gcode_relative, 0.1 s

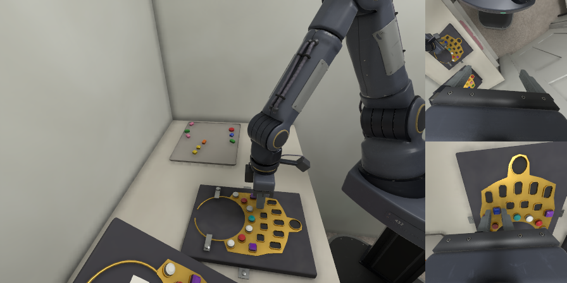R 389 -347 47, 0 0 -100, 76 65 0, 23. L 376 31 467, 0 0 -100, 0 100 0, 110. Base. Camera 722 -117 518, -50 -65 -57, -77 64 -5

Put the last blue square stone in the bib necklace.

T1 G91 G1 X-8.2 Y-12.4 Z7.0 A0.0 B0.1 C-1.0 S22.9
